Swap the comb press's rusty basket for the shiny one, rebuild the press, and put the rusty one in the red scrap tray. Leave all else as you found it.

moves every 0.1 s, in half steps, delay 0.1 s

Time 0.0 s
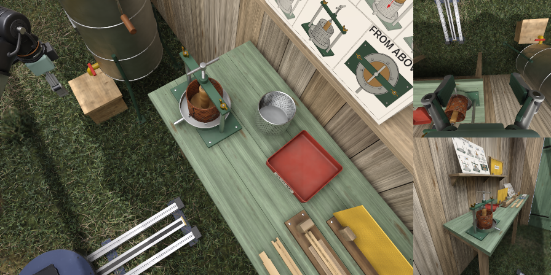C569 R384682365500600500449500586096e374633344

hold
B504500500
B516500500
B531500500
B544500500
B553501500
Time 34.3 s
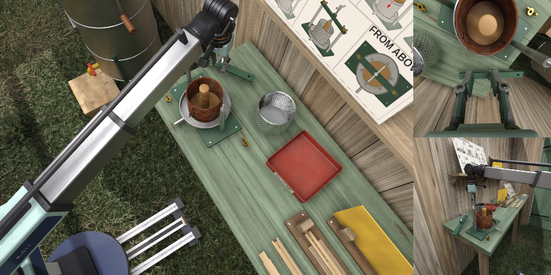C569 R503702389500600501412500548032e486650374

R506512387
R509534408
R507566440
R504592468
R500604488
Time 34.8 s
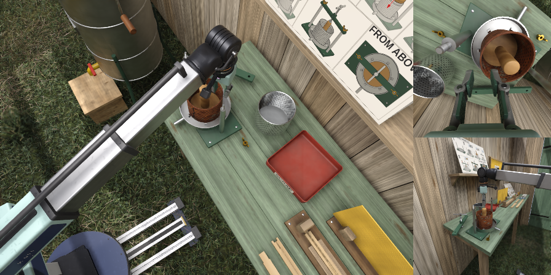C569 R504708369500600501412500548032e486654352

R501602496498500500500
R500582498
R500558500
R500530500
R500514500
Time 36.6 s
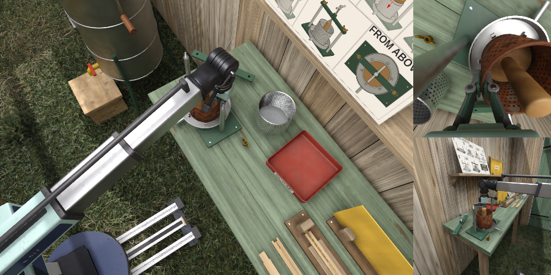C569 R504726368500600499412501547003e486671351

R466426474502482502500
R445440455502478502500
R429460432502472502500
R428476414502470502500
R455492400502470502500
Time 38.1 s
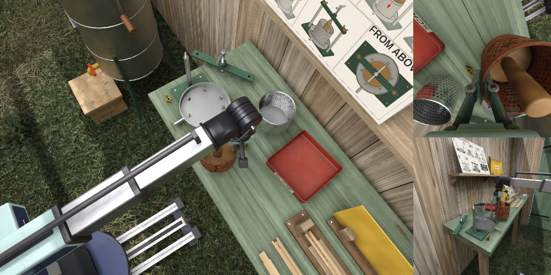C569 R519721325501600500401501489004e497667312

R581530446500476502500
R558528462500482502500
R537528476500488502500
R516526489
R505522495
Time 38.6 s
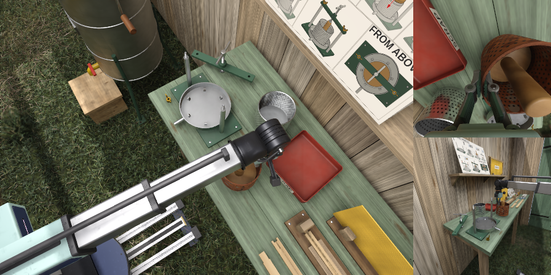C569 R535728314500600500404500473004e512674303

R500514498
hold
hold
hold
R500496500
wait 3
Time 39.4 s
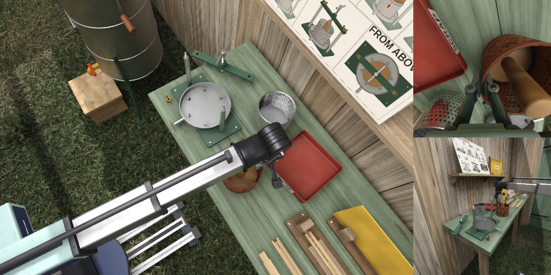C569 R536731314499600500404499472003e513676303

hold
hold
hold
hold
R500500500500500500526
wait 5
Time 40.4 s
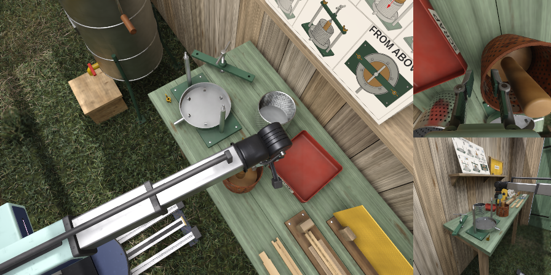C569 R536731314500600500404500472032e513676303

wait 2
R500482500
R500460502
R499430504500496498500
R500410512500494500500
R504412535500490500500
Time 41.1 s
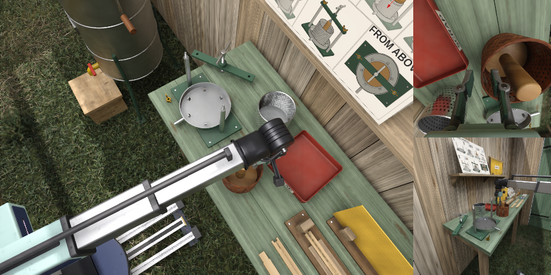C569 R536724314500600500404500471032e513671303

R509428565500486500500
R513456594500482500500
R516480613500480500500
R514500623500480500500
R512514624500480500500
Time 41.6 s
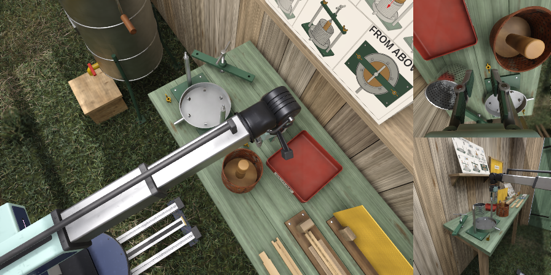C569 R538712331500600500408500460032e516659316

R509522616500480500500
R506528603500482500500
R503530572500488500500
R500528543500492500500
R501520518
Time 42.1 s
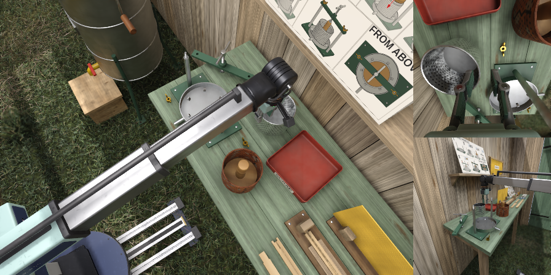C569 R539717352500600499414500449032e519663338

hold
hold
hold
hold
R500516502
R499532504
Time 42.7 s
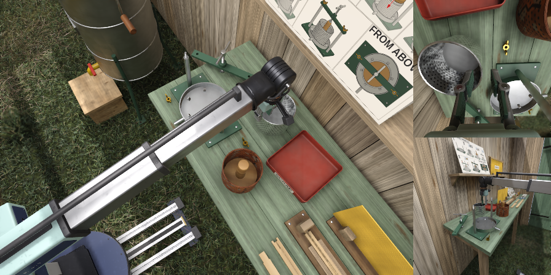C569 R539719354500600500415500448032e519665340

R499552504
R500560502
R500554500
R500540500
R500522500
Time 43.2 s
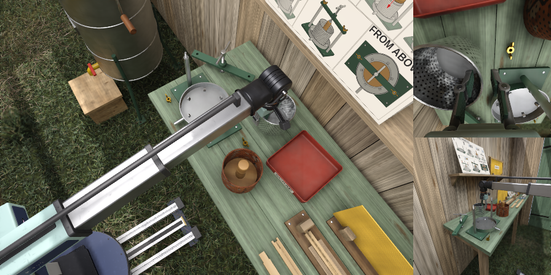C569 R539730354500600499415500448032e519674341

hold
hold
R500500500500500500468
hold
hold
